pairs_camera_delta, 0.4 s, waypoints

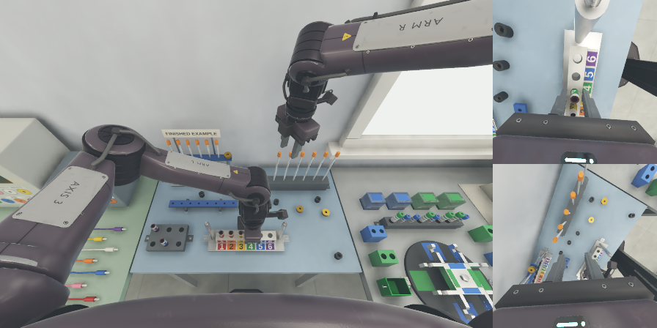R 125 -44 568, -1 61 79, 50 69 -53, 38. L 18 239 673, 0 61 79, 0 79 -61, 28. Base. Head 0 52. Camera 1584, 0 -61 -79

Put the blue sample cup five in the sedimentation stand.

R: position x=+0 y=+0 z=+0 | L: position x=-12 y=-18 z=-38 grip=+4 | base forward=+0 left=+0 turn_left=+0.0
